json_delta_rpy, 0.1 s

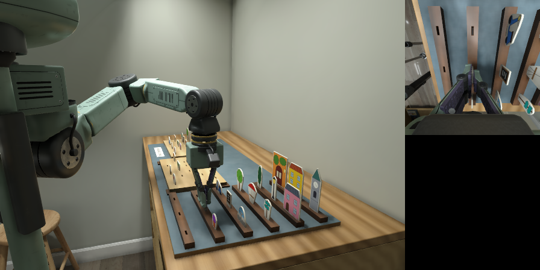R 466 -250 61, 0 0 -100, 71 -70 0, 2. Base. Camera -54 -545 369, 84 49 -23, 50 -87 -1

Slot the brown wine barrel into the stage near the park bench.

{"arm": {"position": {"x": 4.1, "y": 4.6, "z": 8.8}, "grip": 0.00}}
